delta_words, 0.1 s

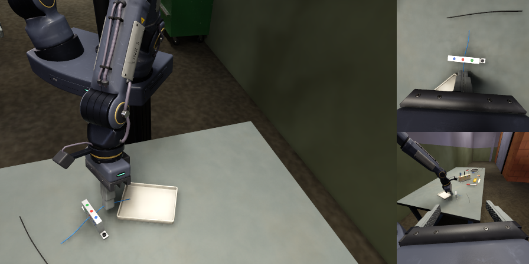R -495 321 603, 60 25 -76, -78 -5 -63, 110. L -143 549 329, -1 95 -32, -67 23 71, 0. Camera 589, 7 69 72, 99 -11 0

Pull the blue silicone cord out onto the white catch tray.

R right 0 tipaway 0 L right 18 up 9 away 16 tipaway 0
